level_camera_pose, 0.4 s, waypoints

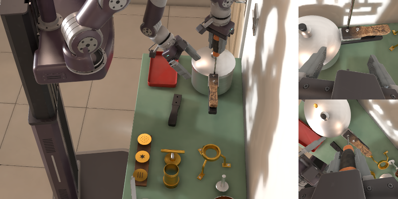R 215 1233 1296, 0 100 0, 75 0 -66, 30. L 132 1357 1321, 68 67 -29, -39 1 -92, 94. Base. Camera 1534, -2 76 65, 100 2 0
R554808574500600500575500434030 L533839580568567471461501408094 B500500500

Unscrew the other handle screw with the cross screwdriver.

R554808574500600500489500401021
